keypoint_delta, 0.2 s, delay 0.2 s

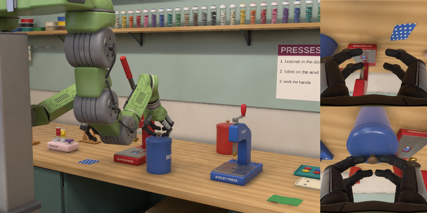R 2 355 1655, 20 87 46, -92 0 40, 23, tips 18 -22 130, 18 17 130, -18 10 128, -18 -10 128. L -241 389 1697, 26 88 39, -84 0 55, 46, tips 18 31 131, 18 -31 130, -18 -31 130, -18 31 130. Camera 511, 0 14 99, 100 0 0

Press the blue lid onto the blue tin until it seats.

R500499500513501495487501506t500495502i500509501m500513502r500486502 L500500500497500503504500498t500500500i500500500m500500500r500500500
